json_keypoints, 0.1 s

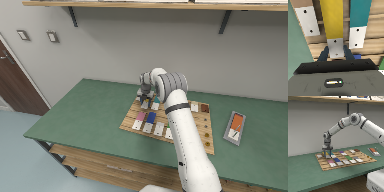R 670 287 45, 0 1 -100, -12 -99 -1, 49. Base. Camera 7 167 698, 75 15 -65, 19 -98 0
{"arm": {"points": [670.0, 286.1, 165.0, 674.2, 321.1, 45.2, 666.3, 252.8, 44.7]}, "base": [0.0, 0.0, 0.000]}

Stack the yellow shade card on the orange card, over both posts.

{"arm": {"points": [668.5, 279.7, 209.6, 672.3, 309.2, 89.8, 665.1, 251.8, 89.4]}}
